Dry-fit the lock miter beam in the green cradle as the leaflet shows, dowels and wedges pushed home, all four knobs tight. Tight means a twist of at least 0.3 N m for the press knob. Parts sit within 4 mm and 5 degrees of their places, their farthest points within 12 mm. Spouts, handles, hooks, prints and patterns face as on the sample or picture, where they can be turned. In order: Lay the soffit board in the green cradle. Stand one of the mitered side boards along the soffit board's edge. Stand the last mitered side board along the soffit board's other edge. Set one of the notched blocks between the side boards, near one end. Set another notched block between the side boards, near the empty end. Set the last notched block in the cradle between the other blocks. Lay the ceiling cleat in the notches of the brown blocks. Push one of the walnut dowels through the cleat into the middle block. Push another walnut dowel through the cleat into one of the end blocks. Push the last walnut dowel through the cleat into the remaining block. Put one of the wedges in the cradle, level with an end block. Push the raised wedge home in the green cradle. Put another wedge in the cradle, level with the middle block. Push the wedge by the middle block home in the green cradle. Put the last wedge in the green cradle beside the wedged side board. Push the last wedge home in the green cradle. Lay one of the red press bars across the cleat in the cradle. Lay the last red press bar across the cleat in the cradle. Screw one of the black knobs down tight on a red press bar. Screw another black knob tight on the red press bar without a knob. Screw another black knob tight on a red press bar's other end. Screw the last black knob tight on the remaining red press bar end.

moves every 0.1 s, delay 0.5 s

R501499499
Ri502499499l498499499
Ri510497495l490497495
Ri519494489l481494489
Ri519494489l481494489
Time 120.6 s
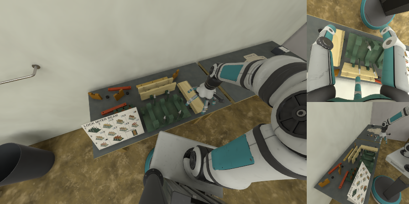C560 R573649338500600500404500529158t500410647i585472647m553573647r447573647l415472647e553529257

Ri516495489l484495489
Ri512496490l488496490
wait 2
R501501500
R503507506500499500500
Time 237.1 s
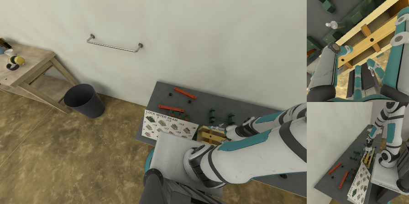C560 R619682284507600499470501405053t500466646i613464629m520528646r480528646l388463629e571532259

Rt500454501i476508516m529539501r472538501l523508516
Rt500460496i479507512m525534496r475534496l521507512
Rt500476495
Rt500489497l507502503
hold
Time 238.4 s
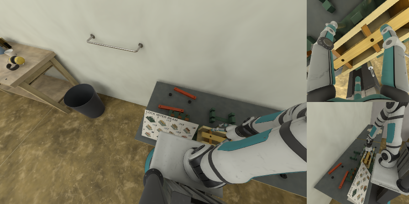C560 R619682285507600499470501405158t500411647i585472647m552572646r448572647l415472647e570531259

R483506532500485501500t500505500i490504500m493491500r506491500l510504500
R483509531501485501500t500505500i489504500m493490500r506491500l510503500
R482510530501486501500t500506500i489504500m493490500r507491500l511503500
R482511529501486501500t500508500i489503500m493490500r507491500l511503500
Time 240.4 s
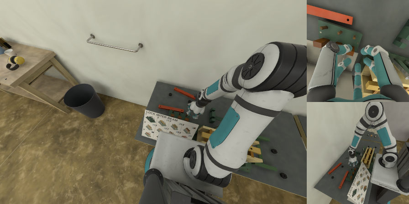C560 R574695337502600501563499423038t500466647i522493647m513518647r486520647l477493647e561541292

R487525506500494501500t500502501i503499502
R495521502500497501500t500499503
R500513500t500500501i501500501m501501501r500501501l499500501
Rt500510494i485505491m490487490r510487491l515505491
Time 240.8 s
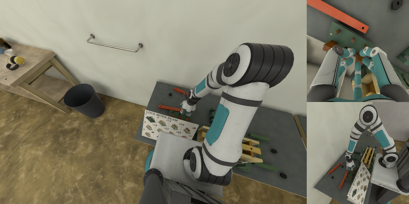C560 R562703343501600500578499438023t500476645i517495645m510514644r490514645l483495645e557547301

Rt500501500i501500500m501501500r499501500l499500500
R500499499t500500501i504499502r497504502l496499502
hold
R501502501
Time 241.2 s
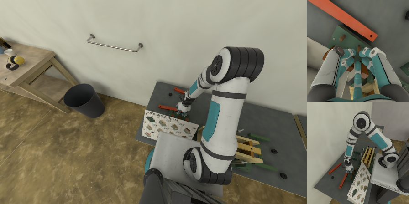C560 R558712345500600499582500442024t500478646i518494646m511515646r489515646l483494646e555554309

R502507504
R502511505
R501512503
R501510500
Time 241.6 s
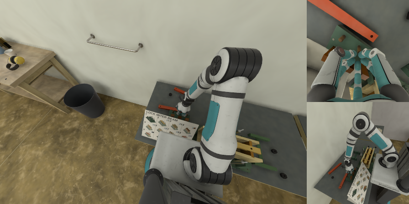C560 R558712345500600500582500442024t500479646i518494646m511516646r488516646l482494646e556554309

R501508499
R501506499
hold
hold
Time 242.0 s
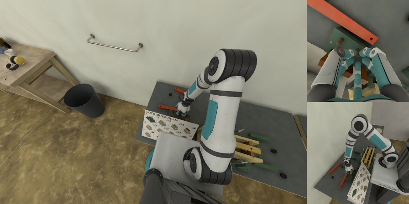C560 R559716347500600499582500442025t500479646i519494647m512517646r488517647l481494647e556558312

hold
hold
hold
R501498498
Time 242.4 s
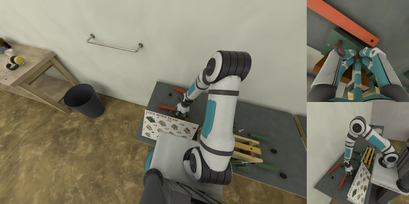C560 R559719347500600500582500442025t500479646i519494647m512517646r488517647l481494647e556560314

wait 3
Rt500503500i497501500m498498500r502497500l503501500
Rt500505500i495501500m497496500r503496500l505501500
hold
Rt500505500i495502500m497496500r503496500l505502500
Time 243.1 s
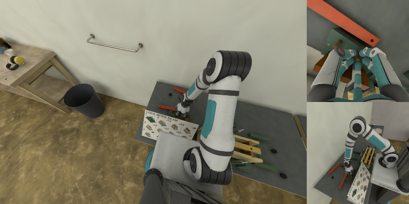C560 R559719347500600500582500442025t500479646i519494647m512517646r488517647l481494647e556560314

Rt500505500i495502500m497496500r503496500l505502500
Rt500505500i495502500m497496500r503496500l505502500
Rt500505500i494502500m497496500r504495500l506502500
Rt500505500i499500500m497495500r504495500l501500500
Rt500506496i490503494m494492494r506492494l510503494
Rt500517487i474508480m485479481r515479480l526508480
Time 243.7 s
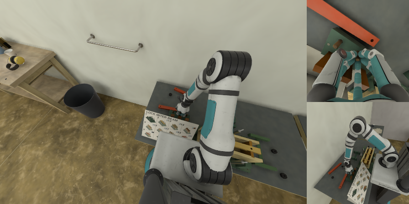C560 R559719347500600500582500442013t500486647i513496647m509512647r491512647l487496647e556560314

Rt500527478i462512465m478470466r522469465l537512465
Rt500529477i461513462m477469464r523468463l538512462
R501495499t500528478i462513463l538512463
R501488499
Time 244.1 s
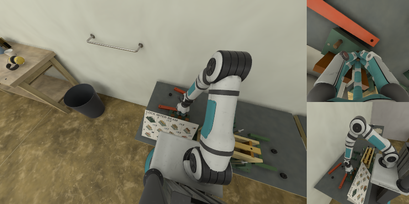C560 R559719347500600500582500442008t500488648i512496648m507510648r493510648l489496648e556560314

R501481498r522469465
R501475498
R505470495
R513464488
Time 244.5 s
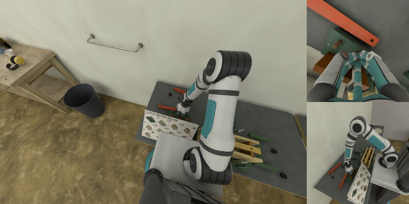C560 R559719347500600500582500442005t500490646i510497646m506508646r494508646l490497646e556560314

R521463481
R526465476
R530469472
R532473471
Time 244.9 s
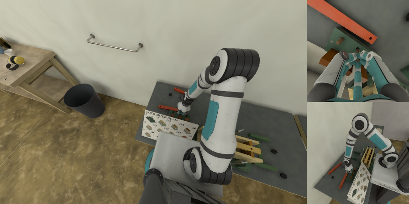C560 R560709346500600500582500442005t500490646i510497646m506508646r494508646l490497646e556552306

R533476469
R534478469
R535480468
R536481468
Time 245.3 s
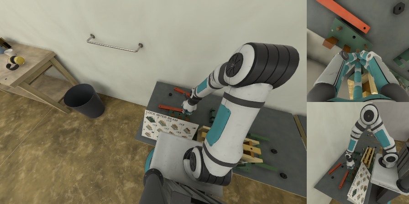C560 R568696339500600500582500442005t500490646i510497646m506508646r494508646l490497646e560541291

R536482467
R536483468
R536485467
R536485467
